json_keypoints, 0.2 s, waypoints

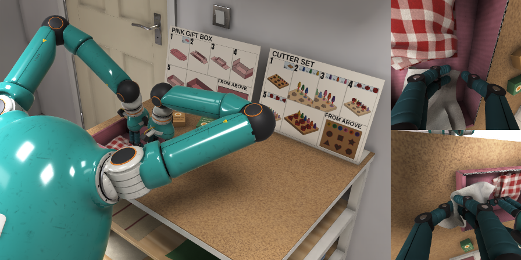R 371 -105 98, 12 19 -97, 6 98 20, 0, tips 0 -8 146, 12 4 147, -12 3 148. L 465 28 40, 28 -1 -96, 96 -5 28, 19, tips 0 19 145, 12 -17 146, -12 -17 146. Base. Camera -532 -822 897, 71 46 -53, 54 -84 0
{"right": {"points": [355.9, -127.7, 214.9, 370.1, -114.7, 96.1, 371.3, -95.2, 100.0], "thumb": [0.0, -7.7, 146.0], "index": [11.5, 3.6, 147.3], "middle": [-11.5, 2.9, 147.7]}, "left": {"points": [431.0, 30.2, 154.8, 483.5, 27.6, 45.1, 446.2, 29.4, 34.1], "thumb": [0.0, 18.8, 145.4], "index": [11.5, -17.3, 146.4], "middle": [-11.5, -17.2, 146.5]}, "base": [0.0, 0.0, 0.000]}

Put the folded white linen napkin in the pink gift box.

{"right": {"points": [355.9, -127.8, 215.0, 370.1, -114.8, 96.1, 371.3, -95.2, 100.1], "thumb": [0.0, 12.0, 135.6], "index": [11.5, -11.9, 139.0], "middle": [-11.5, -13.4, 138.8]}, "left": {"points": [430.0, 29.8, 165.7, 483.6, 27.2, 56.4, 444.0, 29.1, 44.7], "thumb": [0.0, 20.3, 145.4], "index": [11.5, -18.1, 146.5], "middle": [-11.5, -18.8, 146.4]}, "base": [-0.1, -0.1, 0.000]}
